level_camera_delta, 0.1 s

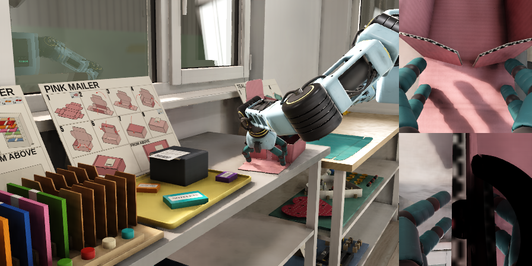R 285 301 1508, -73 60 32, -41 0 -91, 33, tips 19 -25 131, 19 25 131, -19 25 131, -19 -25 131. L 207 316 1267, 28 71 65, 92 0 -40, 89, tips 18 53 131, 19 -53 131, -19 -53 131, -19 54 131. Base. Camera 344, 0 19 98, 100 0 0

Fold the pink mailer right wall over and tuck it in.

R502500500498500496499t500500500i500500500m500500500r500499500 L500506501500500500501t500501500i500499500m500502501r500494502
